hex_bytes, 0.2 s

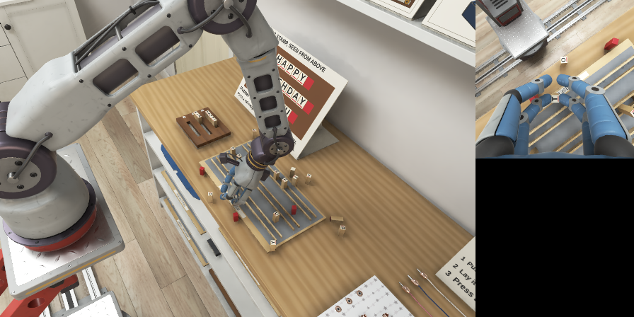R -12 773 613, -44 90 1, 4 1 100, 6, tips 18 -11 146, 18 11 147, -18 14 147, -18 -13 148. Base. Camera 834, 1 72 70, 100 -1 0

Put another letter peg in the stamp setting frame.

8988367088247FE7B4FFF8008228008007DB80180081A7FE8007E77FE800800800
